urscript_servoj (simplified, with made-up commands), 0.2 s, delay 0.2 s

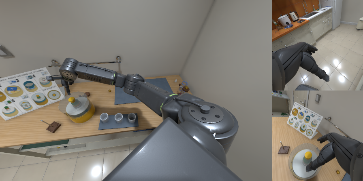R joints 67 11 -56 73 43 -69 56, 656 32 304, -1 37 -93, 100 3 0, 81, tips 13 -10 103, 20 89 104, 6 90 105, -9 34 55, -18 33 49. L joints -40 142 10 140 -99 76 34, 340 362 265, 36 20 -91, 59 -81 5, 81, tips 13 10 103, 18 -89 104, 3 -90 105, -11 -90 102, -24 -88 86. Torso joints 855. Base. Head -40 49. Camera 114 -49 702, 50 -43 -75, -64 -77 0
right: servoj([1.1658, 0.1970, -0.9854, 1.2768, 0.7433, -1.2046, 0.9791])
right: rq_move(0)
right: set_thumb([0.013, -0.010, 0.103])
right: set_index([0.020, 0.089, 0.104])
right: set_middle([0.006, 0.090, 0.105])
right: set_ring([-0.009, 0.034, 0.055])
right: set_little([-0.018, 0.033, 0.049])
left: servoj([-0.6947, 2.4803, 0.1807, 2.4376, -1.7225, 1.3227, 0.5895])
left: rq_move(0)
left: set_thumb([0.013, 0.010, 0.103])
left: set_index([0.018, -0.089, 0.104])
left: set_middle([0.003, -0.090, 0.105])
left: set_ring([-0.011, -0.090, 0.102])
left: set_little([-0.024, -0.088, 0.086])
set_torso([0.855])
set_base([0.000, 0.000, 0.0000])
set_head([-0.6984, 0.8482])

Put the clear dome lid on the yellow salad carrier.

right: servoj([1.1867, 0.2139, -1.0107, 1.2918, 0.7735, -1.2068, 0.9950])
left: servoj([-0.6995, 2.4812, 0.1812, 2.4367, -1.7254, 1.3217, 0.5930])
set_torso([0.856])
set_base([0.000, 0.000, 0.0001])
